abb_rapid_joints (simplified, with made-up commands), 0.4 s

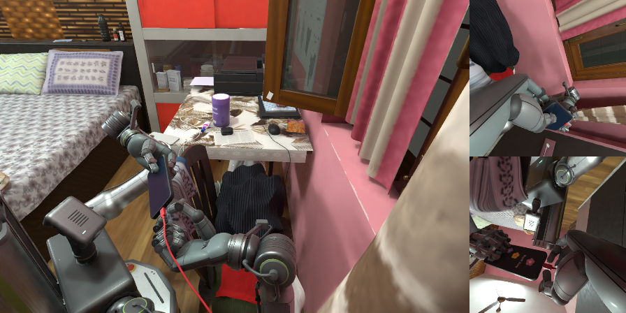R joints 77 88 93 18 81 -1, 208 -350 1015, -27 79 56, -57 33 -75, 8, tips 21 37 128, 21 74 130, 8 52 88, -12 48 79, -26 46 71. L joints 120 6 96 73 -95 159, 272 -222 1017, -41 -91 7, -73 38 57, 4, tips 19 -43 148, 27 -66 149, 4 -63 148, -15 -61 144, -32 -61 129. Torso joints 29. Camera 72 -736 1400, 55 63 -55, 75 -66 0
T_ROB_R: MoveAbsJ [76.5,88.3,93.4,18.0,81.1,-0.7], v10, fine, tool0;
T_ROB_R: g_MoveTo 7.6;
T_ROB_R: Set_thumb [20.6,37.5,128.3];
T_ROB_R: Set_index [21.4,74.1,129.7];
T_ROB_R: Set_middle [7.6,51.7,87.9];
T_ROB_R: Set_ring [-11.7,47.7,78.6];
T_ROB_R: Set_little [-25.5,46.4,71.3];
T_ROB_L: MoveAbsJ [120.5,6.0,96.1,73.4,-94.6,159.1], v10, fine, tool0;
T_ROB_L: g_MoveTo 3.9;
T_ROB_L: Set_thumb [18.8,-42.8,148.4];
T_ROB_L: Set_index [27.1,-65.6,149.3];
T_ROB_L: Set_middle [3.7,-63.3,148.4];
T_ROB_L: Set_ring [-14.8,-61.2,143.9];
T_ROB_L: Set_little [-32.3,-61.1,129.4];
Set_torso [28.7];

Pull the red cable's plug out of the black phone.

T_ROB_R: MoveAbsJ [77.8,87.9,93.1,17.4,80.7,0.5], v20, fine, tool0;
T_ROB_R: g_MoveTo 7.7;
T_ROB_R: Set_thumb [20.7,36.8,128.3];
T_ROB_R: Set_index [21.3,74.2,129.8];
T_ROB_R: Set_middle [7.6,51.7,87.5];
T_ROB_R: Set_ring [-11.7,47.7,78.4];
T_ROB_R: Set_little [-25.1,46.4,70.7];
T_ROB_L: MoveAbsJ [120.4,6.0,96.2,73.3,-94.5,159.3], v10, fine, tool0;
T_ROB_L: g_MoveTo 0.0;
T_ROB_L: Set_thumb [21.0,-78.8,132.3];
T_ROB_L: Set_index [23.6,-44.7,139.3];
T_ROB_L: Set_middle [5.3,-51.5,142.5];
T_ROB_L: Set_ring [-14.3,-57.6,142.2];
T_ROB_L: Set_little [-32.1,-60.9,129.3];
